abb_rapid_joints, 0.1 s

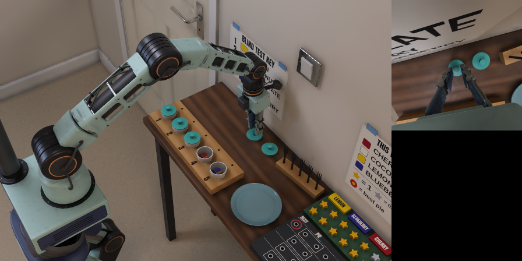R joints 7 53 6 74 -6 47 1, 669 -35 871, 12 -1 -99, -1 -100 1, 25. Torso joints 362. Base. Camera -136 -929 2164, 36 57 -74, 83 -56 -2
MoveAbsJ [6.7,52.5,5.9,74.1,-6.4,46.9,1.2], vmax, fine, tool0;
g_MoveTo 24.5;
Set_torso [361.8];
Set_base [0.0,0.0,0.0];

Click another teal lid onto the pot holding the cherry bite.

MoveAbsJ [6.5,53.5,5.8,74.2,-6.4,45.8,1.3], vmax, fine, tool0;
g_MoveTo 24.0;
